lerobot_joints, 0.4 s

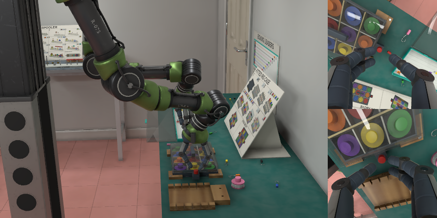R joints -25 17 58 26 -105 41, 438 0 59, 2 0 -100, 96 -27 1, 22, tips 0 -20 146, 12 19 146, -12 19 146. L joints -6 -3 94 -37 -107 -69, 417 252 122, 0 0 -100, -36 93 0, 23, tips 0 21 145, 12 -20 147, -12 -20 146. Torso joints 814. Base. Camera 302 -1356 721, 2 95 -32, 100 -3 -3
{"right_j1.pos": -25.4, "right_j2.pos": 16.9, "right_j3.pos": 58.2, "right_j4.pos": 25.7, "right_j5.pos": -104.8, "right_j6.pos": 40.8, "right_grip.pos": 17, "right_thumb_x.pos": 0.0, "right_thumb_y.pos": -20.0, "right_thumb_z.pos": 145.6, "right_index_x.pos": 11.5, "right_index_y.pos": 18.8, "right_index_z.pos": 146.3, "right_middle_x.pos": -11.5, "right_middle_y.pos": 18.6, "right_middle_z.pos": 146.4, "left_j1.pos": -5.7, "left_j2.pos": -2.8, "left_j3.pos": 93.5, "left_j4.pos": -37.0, "left_j5.pos": -107.4, "left_j6.pos": -69.4, "left_grip.pos": 19, "left_thumb_x.pos": 0.0, "left_thumb_y.pos": 20.5, "left_thumb_z.pos": 145.0, "left_index_x.pos": 11.5, "left_index_y.pos": -19.9, "left_index_z.pos": 146.5, "left_middle_x.pos": -11.5, "left_middle_y.pos": -20.1, "left_middle_z.pos": 146.2, "t1.pos": 814.2, "forward.pos": 0.0, "left.pos": 0.0, "turn_left.pos": 0.0}

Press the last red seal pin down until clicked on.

{"right_j1.pos": -24.5, "right_j2.pos": 21.6, "right_j3.pos": 50.7, "right_j4.pos": 25.1, "right_j5.pos": -103.5, "right_j6.pos": 39.4, "right_grip.pos": 17, "right_thumb_x.pos": 0.0, "right_thumb_y.pos": -20.6, "right_thumb_z.pos": 145.2, "right_index_x.pos": 11.5, "right_index_y.pos": 18.9, "right_index_z.pos": 146.3, "right_middle_x.pos": -11.5, "right_middle_y.pos": 18.5, "right_middle_z.pos": 146.5, "left_j1.pos": -5.7, "left_j2.pos": -2.8, "left_j3.pos": 93.6, "left_j4.pos": -37.0, "left_j5.pos": -107.4, "left_j6.pos": -69.4, "left_grip.pos": 19, "left_thumb_x.pos": 0.0, "left_thumb_y.pos": 19.8, "left_thumb_z.pos": 145.4, "left_index_x.pos": 11.5, "left_index_y.pos": -19.5, "left_index_z.pos": 146.6, "left_middle_x.pos": -11.5, "left_middle_y.pos": -19.7, "left_middle_z.pos": 146.3, "t1.pos": 814.2, "forward.pos": 0.0, "left.pos": 0.0, "turn_left.pos": 0.0}
